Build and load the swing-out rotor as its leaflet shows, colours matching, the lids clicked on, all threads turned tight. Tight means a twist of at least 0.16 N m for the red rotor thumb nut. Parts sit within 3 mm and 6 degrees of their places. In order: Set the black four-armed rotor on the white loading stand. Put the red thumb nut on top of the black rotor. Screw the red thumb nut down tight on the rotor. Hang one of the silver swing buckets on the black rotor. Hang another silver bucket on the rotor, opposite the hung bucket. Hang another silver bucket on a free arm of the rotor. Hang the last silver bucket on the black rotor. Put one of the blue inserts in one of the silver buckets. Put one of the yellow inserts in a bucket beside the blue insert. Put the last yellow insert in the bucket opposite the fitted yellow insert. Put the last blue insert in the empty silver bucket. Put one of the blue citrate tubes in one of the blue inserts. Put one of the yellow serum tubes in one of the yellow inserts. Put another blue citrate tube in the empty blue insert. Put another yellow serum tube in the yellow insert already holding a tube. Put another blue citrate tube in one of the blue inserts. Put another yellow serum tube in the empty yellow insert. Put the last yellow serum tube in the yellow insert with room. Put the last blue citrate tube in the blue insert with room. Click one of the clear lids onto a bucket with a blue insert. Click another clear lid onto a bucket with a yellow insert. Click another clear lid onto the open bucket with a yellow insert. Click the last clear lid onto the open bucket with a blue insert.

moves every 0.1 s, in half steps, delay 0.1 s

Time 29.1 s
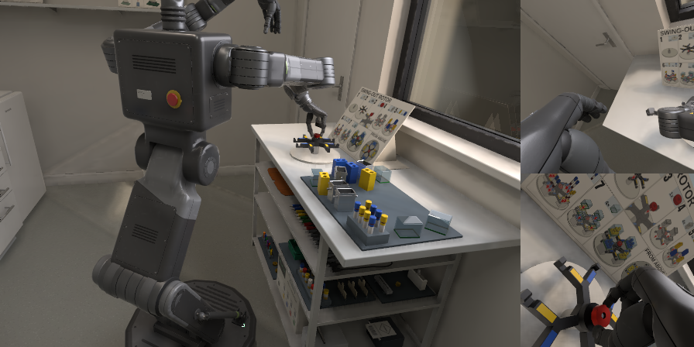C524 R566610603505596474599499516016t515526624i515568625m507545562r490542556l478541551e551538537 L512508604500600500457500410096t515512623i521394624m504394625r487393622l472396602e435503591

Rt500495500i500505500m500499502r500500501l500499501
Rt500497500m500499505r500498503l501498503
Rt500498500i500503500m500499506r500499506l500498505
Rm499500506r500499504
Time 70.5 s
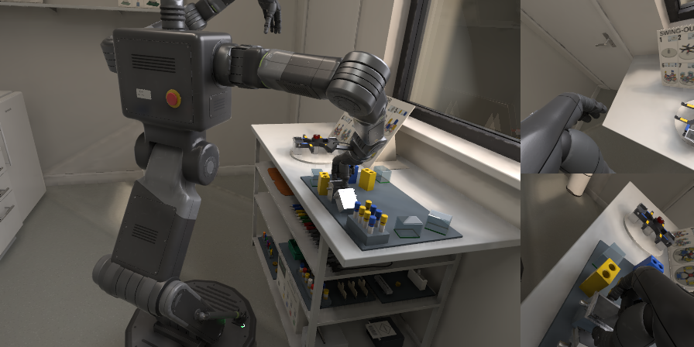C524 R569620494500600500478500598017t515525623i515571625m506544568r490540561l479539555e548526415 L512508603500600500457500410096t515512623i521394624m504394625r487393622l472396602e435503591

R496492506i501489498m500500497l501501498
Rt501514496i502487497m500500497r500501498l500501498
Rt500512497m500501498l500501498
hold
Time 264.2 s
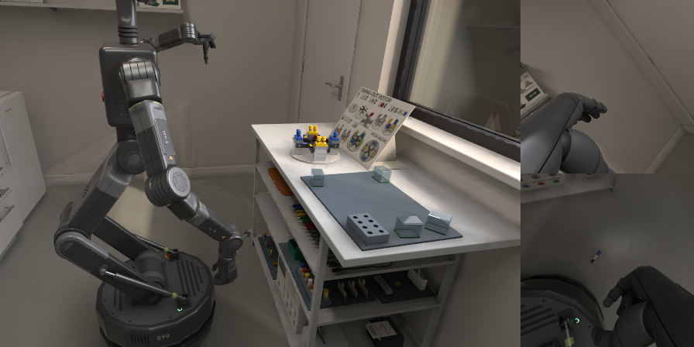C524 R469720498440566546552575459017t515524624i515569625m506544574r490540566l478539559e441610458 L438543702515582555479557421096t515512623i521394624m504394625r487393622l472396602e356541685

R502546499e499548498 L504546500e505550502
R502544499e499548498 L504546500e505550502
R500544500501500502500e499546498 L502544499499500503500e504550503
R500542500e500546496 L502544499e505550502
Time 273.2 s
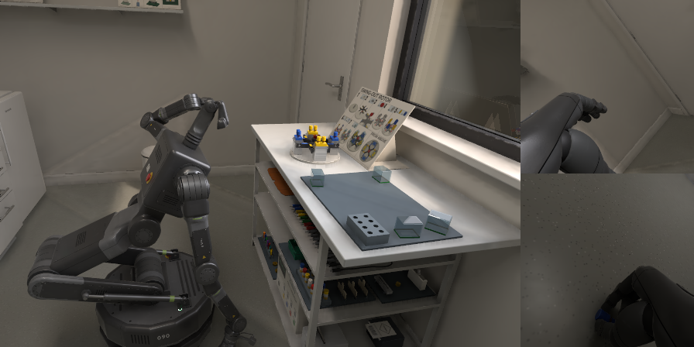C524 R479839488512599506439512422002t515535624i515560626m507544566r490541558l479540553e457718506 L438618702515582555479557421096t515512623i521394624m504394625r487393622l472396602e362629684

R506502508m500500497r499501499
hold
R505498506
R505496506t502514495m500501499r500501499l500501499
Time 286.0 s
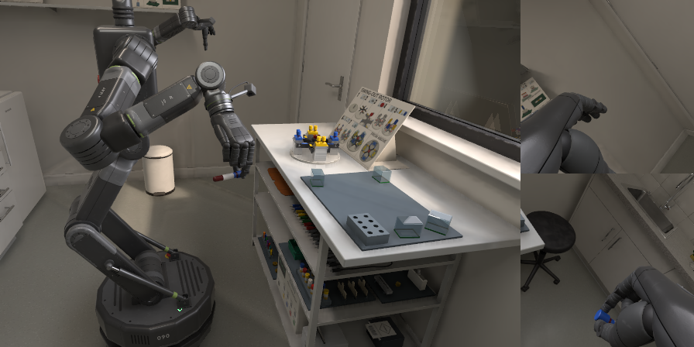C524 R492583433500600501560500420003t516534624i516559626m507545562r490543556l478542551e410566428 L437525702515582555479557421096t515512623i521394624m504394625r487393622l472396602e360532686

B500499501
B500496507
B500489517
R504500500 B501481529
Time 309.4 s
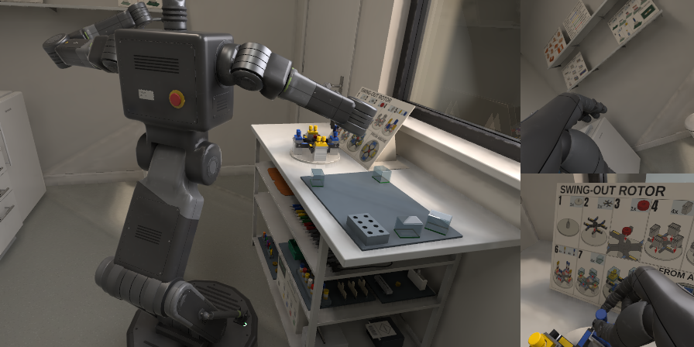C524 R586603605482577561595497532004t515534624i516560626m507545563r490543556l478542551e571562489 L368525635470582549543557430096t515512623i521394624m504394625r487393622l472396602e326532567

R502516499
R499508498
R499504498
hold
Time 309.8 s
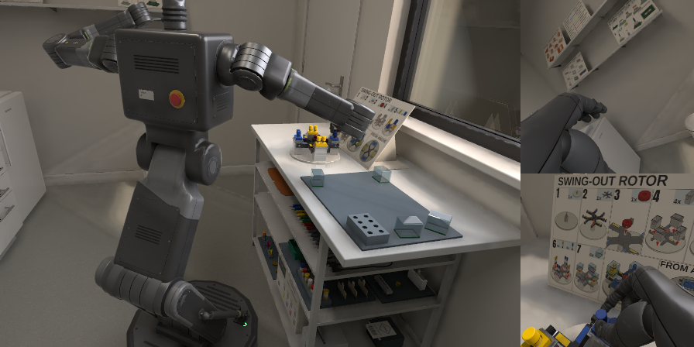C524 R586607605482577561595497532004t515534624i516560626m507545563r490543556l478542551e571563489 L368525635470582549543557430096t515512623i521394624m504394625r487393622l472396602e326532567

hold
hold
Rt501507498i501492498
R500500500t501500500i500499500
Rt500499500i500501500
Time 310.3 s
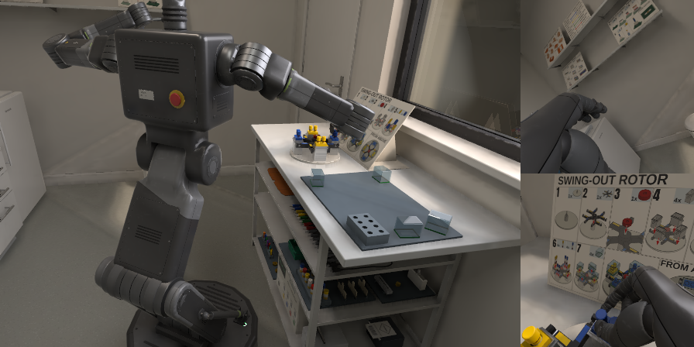C524 R586607605482577561595497532004t515534624i515560626m507545563r490543556l478542551e571563489 L368525635470582549543557430096t515512623i521394624m504394625r487393622l472396602e326532567

Rt500498500i500501500
R501488497t500498500i500502500
R503472496t500501500i500499500
R507452487497500499500t500496500i500505500m500500501r500499501l500500501
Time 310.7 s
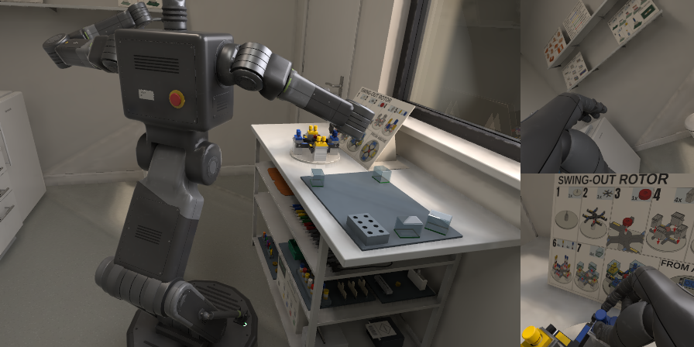C524 R586606605482577561595496532008t515531624i515562626m507545563r490543556l478542551e571562489 L368525635470582549543557430096t515512623i521394624m504394625r487393622l472396602e326532567

R512446476493500499500t500490500i500510499m500498504r500498503l500498504
R525456451487502496500t500484500i500515499m500497506r500497504l500499503
R535476428479502495500t500486500i500514500m500500506r500499506l501498505
R547490404471504492500t500491500m500500506l500500503
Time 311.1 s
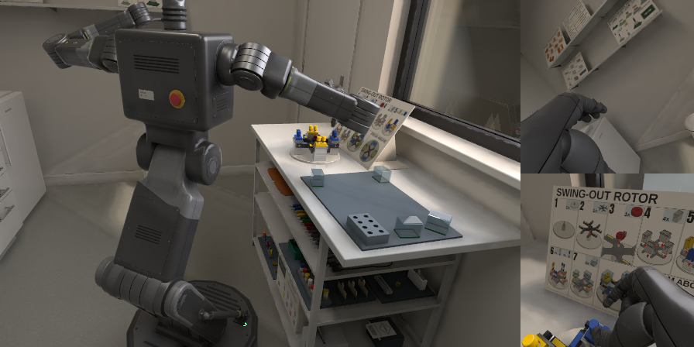C524 R590597598484581556595497532024t515519624i515574625m507543568r490540560l478540554e574556483 L368525635470582549543557430096t515512623i521394624m504394625r487393622l472396602e326532567

R557494388467504492500m499500505r500500504l500500503
R561498381464504491500
R562502379463504490500m500500502r500500502l501500501
R562514381461504490500l501500501
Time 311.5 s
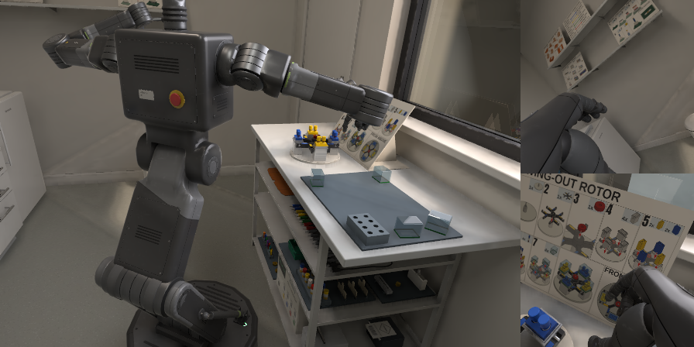C524 R603597572492594534596498529034t515513624i515580626m506543574r490540565l478540558e577546470 L368525635470582549543557430096t515512623i521394624m504394625r487393622l472396602e326532567

R562528381462504492500r500500501
R559548387464504491500l500499501
R554560394467504492500
R544562415472504494500
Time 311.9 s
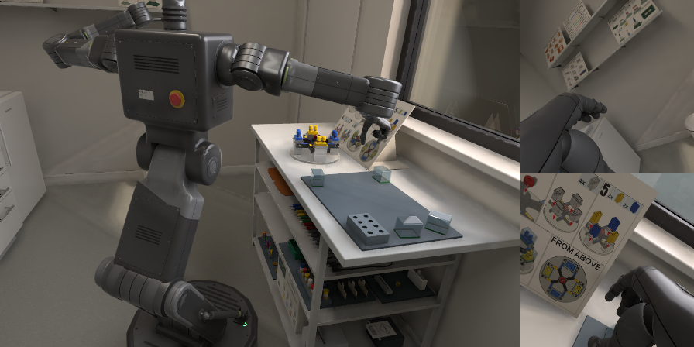C524 R614604551497599513596499527034t515513624i515580626m506543574r490540566l479539559e576541461 L368525635470582549543557430096t515512623i521394624m504394625r487393622l472396602e326532567

R533554438479502495500
R519540463
R508526485495500498500
hold
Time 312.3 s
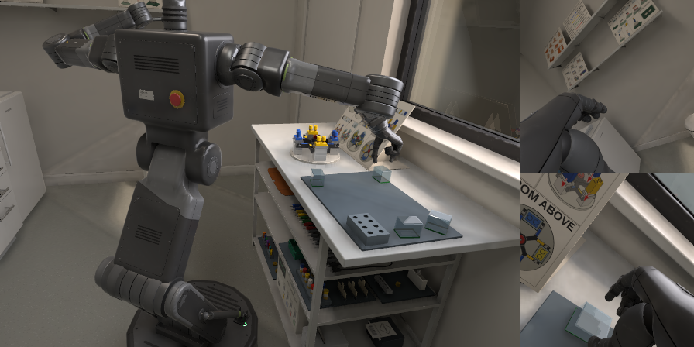C524 R620614539500600501597500526034t515513624i515580626m506543574r490540566l478539559e576541460 L368525635470582549543557430096t515512623i521394624m504394625r487393622l472396602e326532567

R498502501
hold
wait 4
R499498503
hold
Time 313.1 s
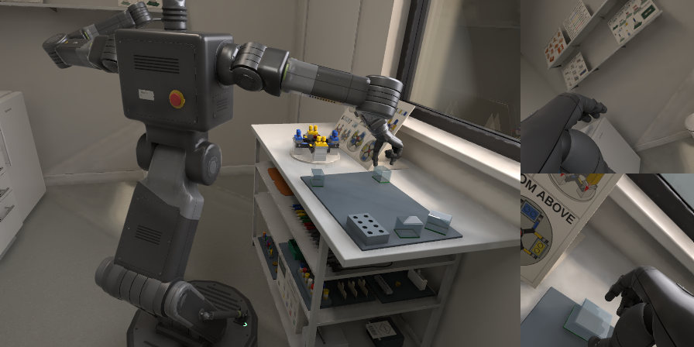C524 R620615539500600500597500526034t515513624i515580626m506543574r490540566l478539559e576541460 L368525635470582549543557430096t515512623i521394624m504394625r487393622l472396602e326532567

R499500503
hold
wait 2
R500504500
R500510500
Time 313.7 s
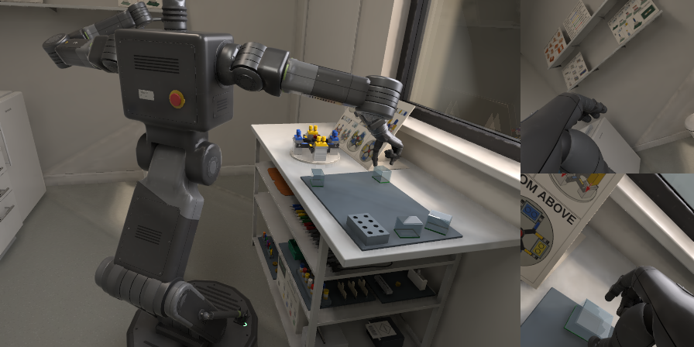C524 R620616539500600500597500526034t515513624i515580626m506543574r490540566l478539559e576542460 L368525635470582549543557430096t515512623i521394624m504394625r487393622l472396602e326532567

R500522500
R498532501t500503500i500498500
R498538501t500505500i500495500
R500536500t500505500e501508511
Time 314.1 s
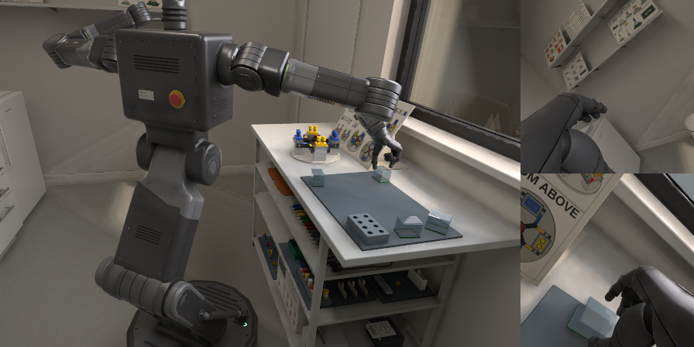C524 R620621539500600500597500526032t515514624i516579626m506543574r490540566l478539559e576544462 L368525635470582549543557430096t515512623i521394624m504394625r487393622l472396602e326532567

R500528500t500504500i500494500
R501518502t500504500i500494500
Rt500504500i500494500
Rt499500500
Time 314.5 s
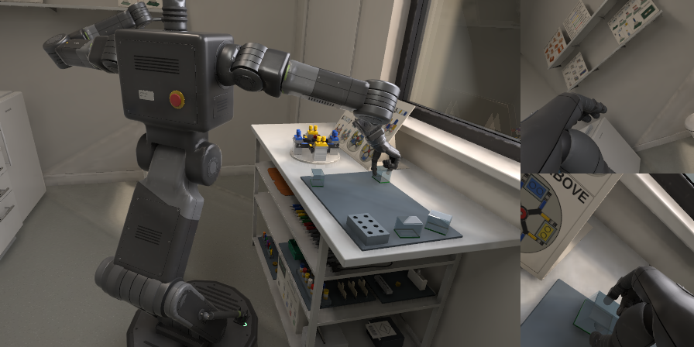C524 R620626539500600500597500526024t515519624i515572626m506543574r490540566l478539559e576545463 L368525635470582549543557430096t515512623i521394624m504394625r487393622l472396602e326532568

Rt500509499i500490498m500500499r500500499
Rt501519496i502481495m500500497r500500497l501500497
Rt502527493i503475492
Rm500500497r500500497
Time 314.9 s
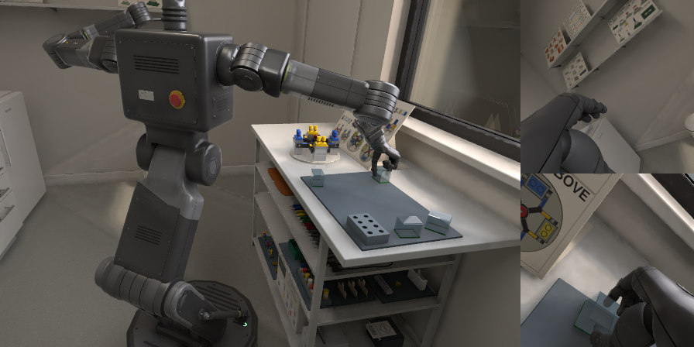C524 R620626539500600500597500526021t515520624i515570626m507543572r490540564l479539558e576545463 L368525635470582549543557430096t515512623i521394624m504394625r487393622l472396602e326532568

R498496501t502527492i504474491m500500497r500500497l501501498
R496486502500502500500m500500497l501501498
R495470507m500500497r500500497l500500498
R489440523500502500500m500500497l500500498
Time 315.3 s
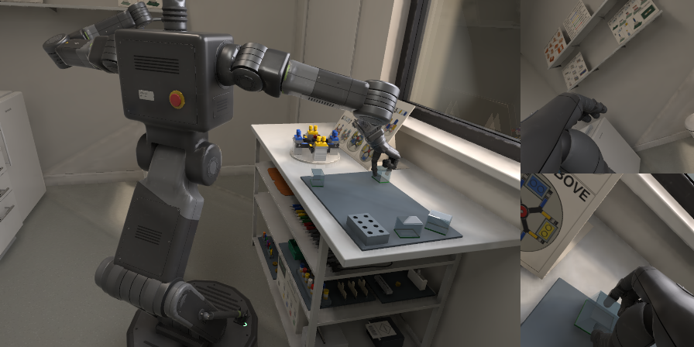C524 R619624540500600500597500525021t515521624i515570625m507543568r490540560l479540554e576544463 L368525635470582549543557430096t515512623i521394624m504394625r487393622l472396602e326532568

R478414545500502500500i504473491m500500497r500501497l500500498
R464394570500506500500
R452390592500508500500m500501498l500501498
R446402606498508501500m500501498r499501498
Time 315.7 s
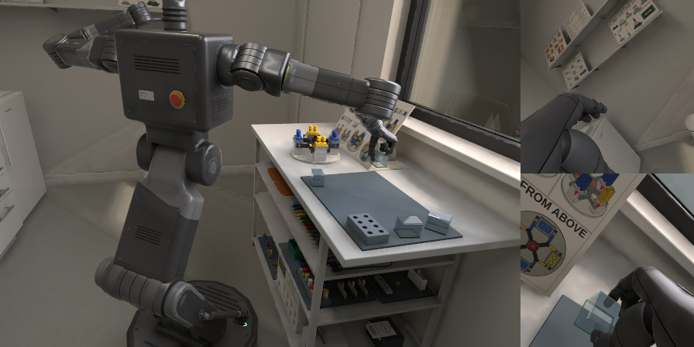C524 R614607549500600500597499522021t515521624i514570625m507543565r490541558l479540552e577544469 L368525635470582549543557430096t515512623i521394624m504394625r487393622l472396602e326532568

R445424611498508501500
R441454613500508500500
R441478613500510500500m500501499r500502499l500501500e483522621
R442498611500510500500e474518621
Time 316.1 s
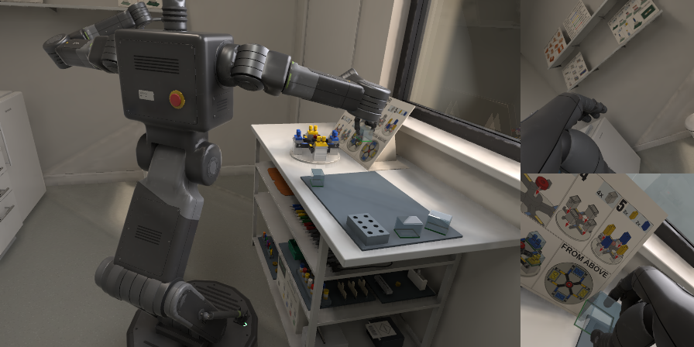C524 R603594572500600500599500517021t515521624i514570625m507544563r490542556l478541551e575550491 L368525635470582549543557430096t515512623i521394624m504394625r487393622l472396602e326532568

R443502612500510500500e463516622
R445508607499508498500e455514615
R449510598499508498500
R459510577502506499500
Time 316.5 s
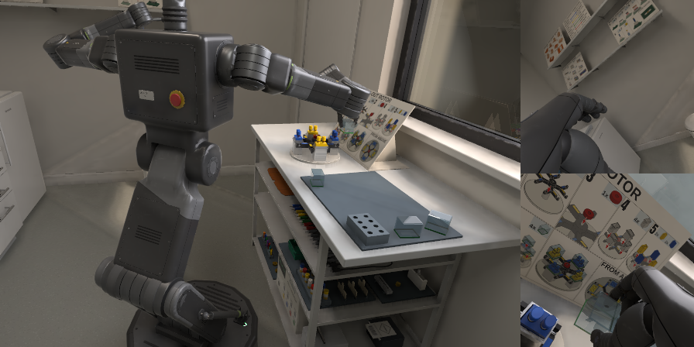C524 R592595594500600499599500510022t515521624i514570625m507545563r490543556l478542551e567552514 L368525635470582549543557430096t515512623i521394624m504394625r487393622l472396602e326532568

R468508557502504499500
R484506531
R493504513
hold
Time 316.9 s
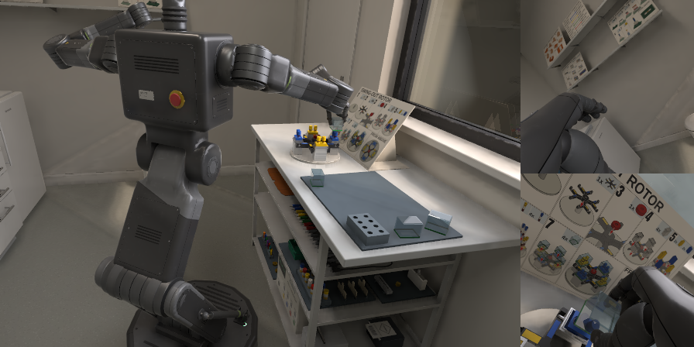C524 R586597604501600499600499508022t515521624i514570625m507545563r490543556l478542551e562553523 L367525635470582549543557430096t515512623i521394624m504394625r487393622l472396602e326532568

R499500498
hold
hold
hold
hold
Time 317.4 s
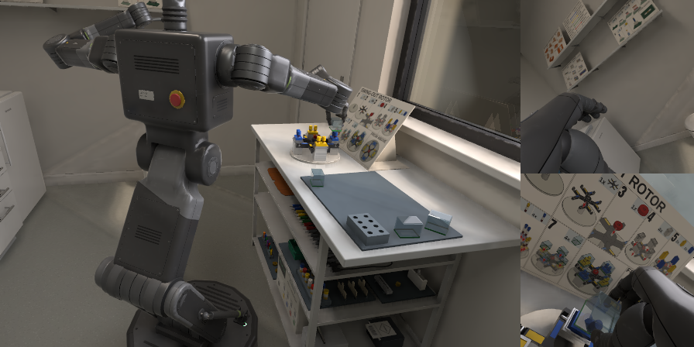C524 R586598605501600500600499508022t515521624i514570625m507545563r490543556l478542551e562553523 L368525635470582549543557430096t515512623i521394624m504394625r487393622l472396602e326532568

R502498495
hold
R502498495
Rt501526493i505473491
hold
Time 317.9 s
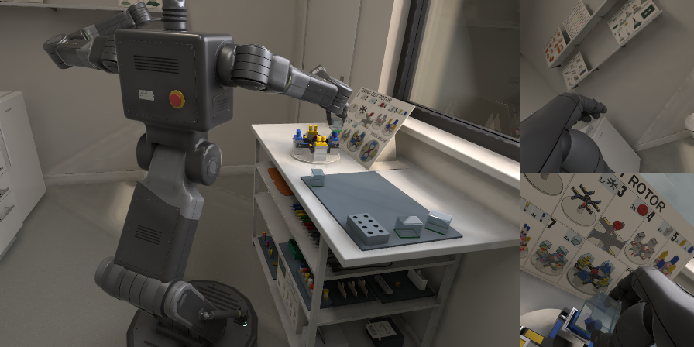C524 R586598604501600500600499508022t515521624i514570625m507545563r490543556l478542551e562553523 L368525635470582549543557430096t515512623i521394624m504394625r487393622l472396602e326532568

hold
R501500497
R502506499503500501500
R502516499
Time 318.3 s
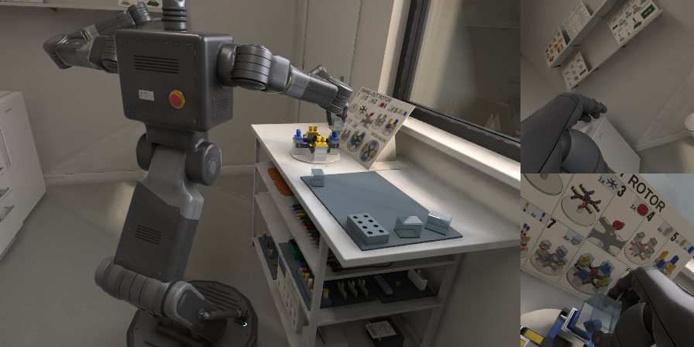C524 R586598604501600500600499508021t513521624i517570626m507545563r490543556l478542551e562553522 L368525635470582549543557430096t515512623i521394624m504394625r487393622l472396602e326532568

R501524497
R499534498
R499538498t504526493
R501538497
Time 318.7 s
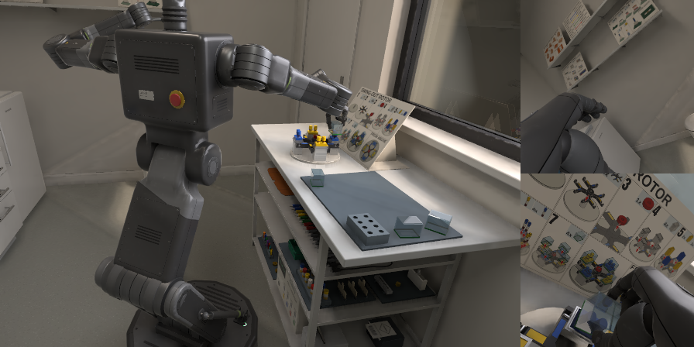C524 R586604605500600501600500508021t513521624i517570626m507545563r490543556l478542551e561556522 L368525635470582549543557430096t515512623i521394624m504394625r487393622l472396602e326532568

R501530497
R501520497
R501512497
hold
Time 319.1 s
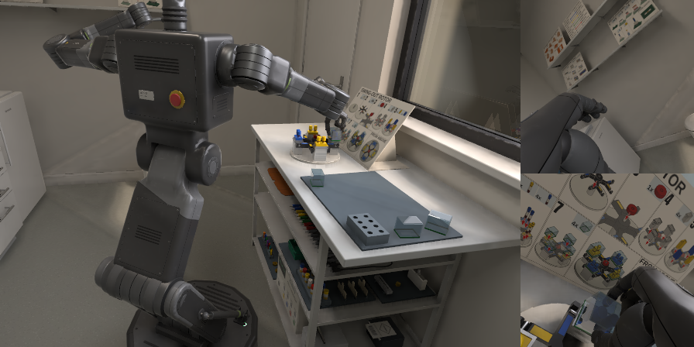C524 R586609605500600501600499508022t514521624i517570626m507545563r490543556l478542551e560558522 L367525635470582549543557430096t515512623i521394624m504394625r487393622l472396602e326532568

hold
Rt504527493
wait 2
R501500497
R501492497
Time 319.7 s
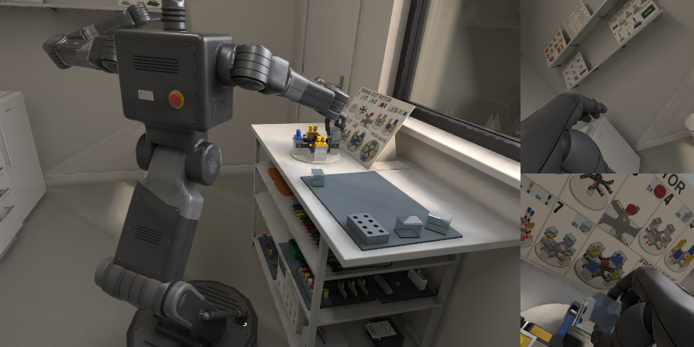C524 R586609604501600501600499508022t514521624i517569626m507545563r490543556l478542551e560558522 L367525635470582549543557430096t515512623i521394624m504394625r487393622l472396602e326532568

R501476497t505527492i502474491
R502460499e509478500
R501450497
R501452497
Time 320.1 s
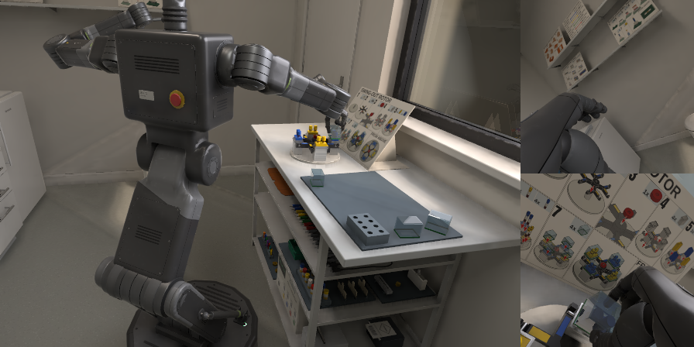C524 R586604605500600501600500508022t517521624i514569625m507545563r490543556l478542551e561555522 L368525635470582549543557430096t515512623i521394624m504394625r487393622l472396602e326532568

R501462497t500527493
R499474498
hold
hold
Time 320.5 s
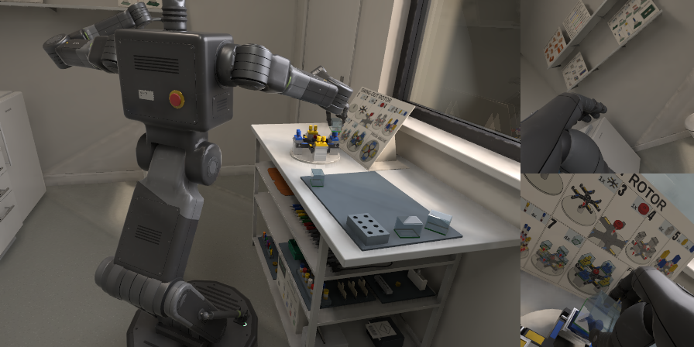C524 R586597604500600501600500508022t517521625i514569625m507545563r490543556l478542551e562553522 L368525635470582549543557430096t515512623i521394624m504394625r487393622l472396602e326532568

hold
R503502496498494501500
R503506496497490504500
R503516496
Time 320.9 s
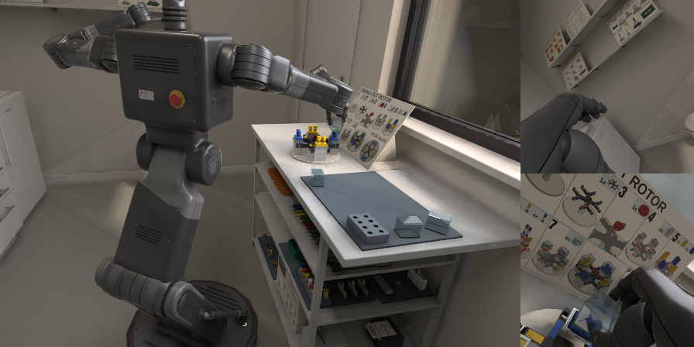C524 R586598604499600500599501511022t517521625i514569625m507545563r490543556l478542551e562553522 L368525635470582549543557430096t515512623i521394624m504394625r487393622l472396602e326532568

R501524497
R501534497t500528492
R501540497
R499538498
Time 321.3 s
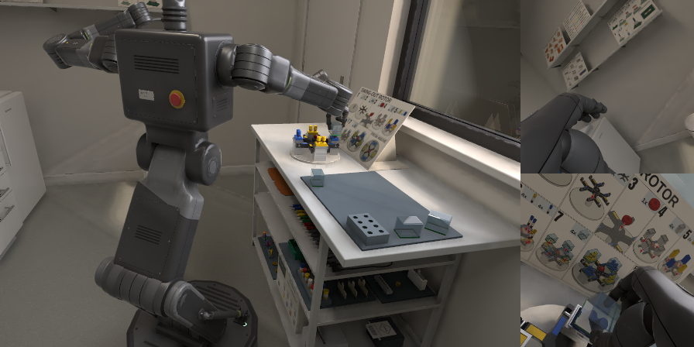C524 R587606604499600499599501512022t515521625i514570625m507545563r490543556l478542551e561556521 L368525635470582549543557430096t515512623i521394624m504394625r487393622l472396602e326532568

R499530498
R501520497
R501514497
hold
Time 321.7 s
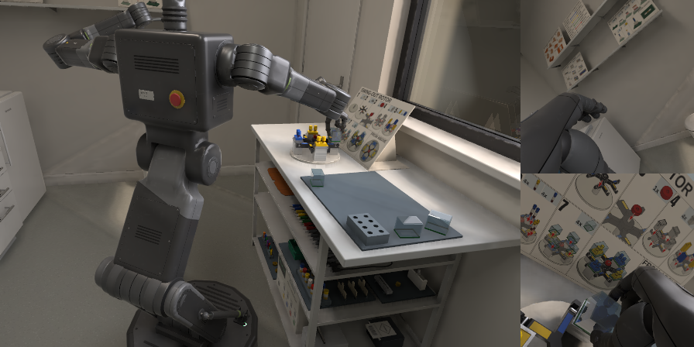C524 R586610604499600500599501512022t515521625i514570625m507545563r490543556l478542551e560558522 L368525635470582549543557430096t515512623i521394624m504394625r487393622l472396602e326532568

R501500497
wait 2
R501504497
R501508497
R501514497
R501522497
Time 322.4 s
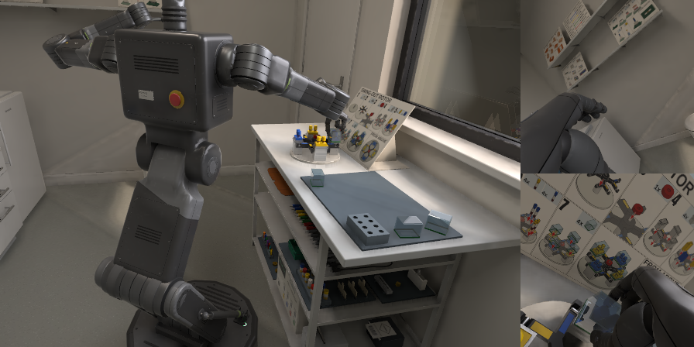C524 R587610605499600500599501512022t515521624i514570625m507545563r490543556l478542551e560558522 L367525635470582549543557430096t515512623i521394624m504394625r487393622l472396602e326532568

R501528497
R501532497t501527492
Rt503527492
hold
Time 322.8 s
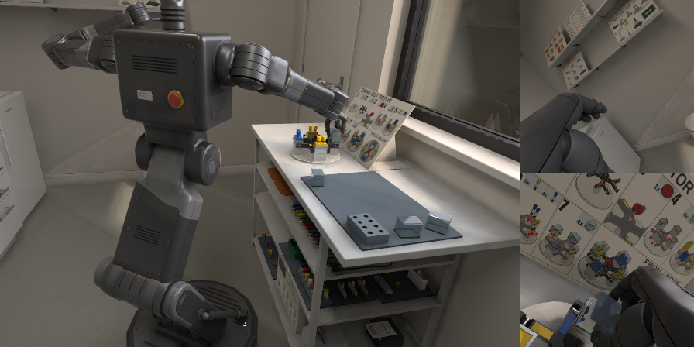C524 R587610605499600501599501512022t515521624i514569625m507545563r490543556l478542551e560559522 L367525634471582549543557430096t515512623i521394624m504394625r487393622l472396602e326532568

hold
R500532496
R500536496
R500538496
R500540496
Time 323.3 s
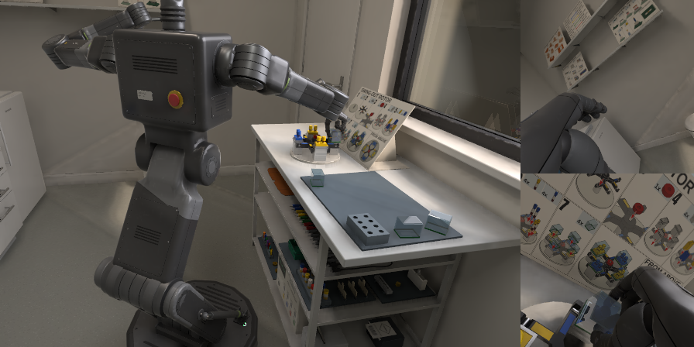C524 R587611605499600501599500512022t515520624i514569625m507545563r490543556l478542551e560559522 L367525634471582549543557430096t515512623i521394624m504394625r487393622l472396602e326532568

hold
R500540496
hold
hold
R500526496
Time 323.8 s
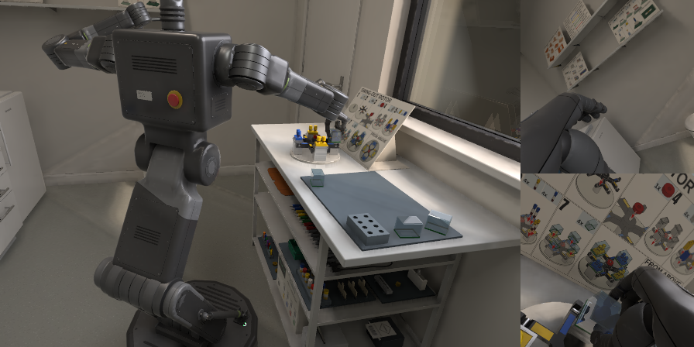C524 R587611605499600501599500512022t515520624i515569625m507545563r490543556l478542551e560559522 L367525634471582549543557430096t515512623i521394624m504394625r487393622l472396602e326532568

R500514496t501521496i503481495e504498498
R500506496t500507499i501493499e505494497
R500500496t500499500i500501500
R498498496t500499500i500501500
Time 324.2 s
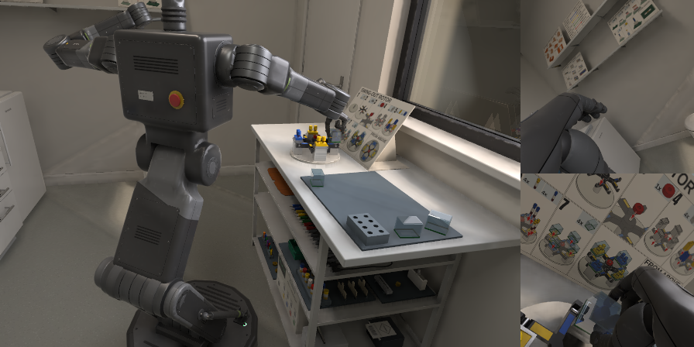C524 R587610605499600500599501512024t515519624i514570625m507545563r490543556l478542551e561558522 L368525635470582549543557430096t515512623i521394624m504394625r487393622l472396602e326532568

R498496496t500499500i500501500
Rt500498500i500502500
R501494497t500495500i500506500m500499502r500499501l500499501
R501482497t500494500i501510500m500499505r500499502l500500503
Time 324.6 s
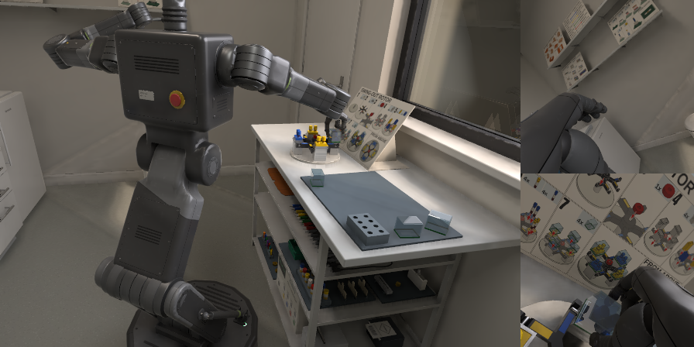C524 R587610604499600499599501512029t515516624i514574625m507545563r490543556l478542551e561558522 L368525635470582549543557430096t515512623i521394624m504394625r487393622l472396602e326532568

R501468497t500497500i501508500m500500506r500498506l501498505
R501448497i500503500m500500506r500499504l500499503
R500438496m500500506r500499506l501498503
R504446487500498500500m500499505r500499505l501499503
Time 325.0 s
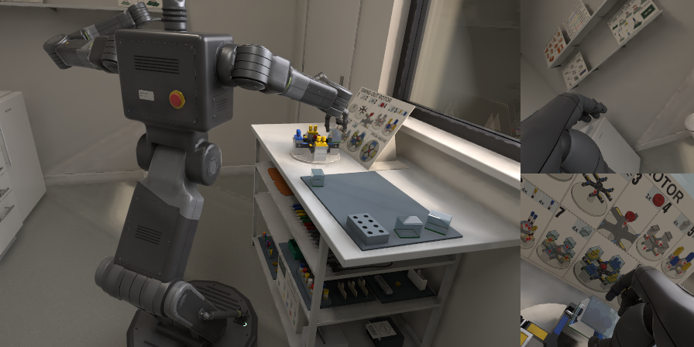C524 R587601604499600500599501512035t515513624i515581625m507544571r490541562l478540556e562554521 L368525635470582549543557430096t515512623i521394624m504394625r487393622l472396602e326532568

R510468470500496500500r500499503l501499503
R519488441500492500500r500500502
R528496414500486500500l500500501
R537500384500482500500e554488373
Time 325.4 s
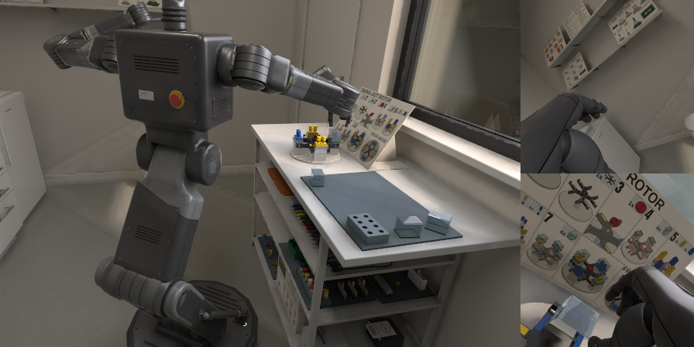C524 R590597594499600499598501518034t515513624i515580625m507543574r490540566l479539559e568554510 L368525636470582549543557430096t515512623i521394624m504394625r487393622l472396602e326532568

R544498365500480500500
R545500356500480500500
R546498353501478502500
R546498353501478502500
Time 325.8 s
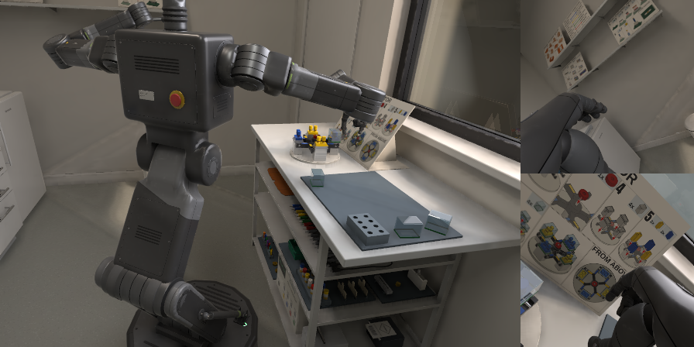C524 R599598567500600500595500532034t515513624i515580625m507543574r490540566l479539559e577548479 L368525635470582549543557430096t515512623i521394624m504394625r487393622l472396602e326532568

R545496356500478500500
R547498355500478500500
R546498357500478500500
R549498354498478501500
